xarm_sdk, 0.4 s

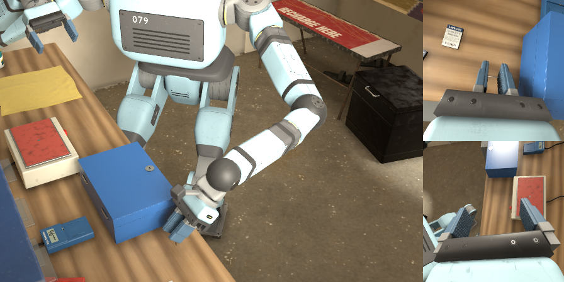R 449 -190 1112, 40 67 -63, 84 -54 -4, 94. L 823 266 872, 52 -51 -68, -70 -71 0, 21. Camera 1564 522 1703, -79 -19 -59, -25 97 3
right.set_servo_cartesian([449.0, -189.7, 1112.4, -176.0, -51.1, 53.9])
right.set_gripper_position(850)
left.set_servo_cartesian([823.1, 266.0, 872.1, 179.9, -46.9, -44.5])
left.set_gripper_position(189)

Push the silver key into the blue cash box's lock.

right.set_servo_cartesian([448.7, -189.9, 1112.6, -176.1, -51.1, 53.9])
left.set_servo_cartesian([803.2, 247.1, 942.8, 179.9, -46.9, -44.5])
left.set_gripper_position(12)
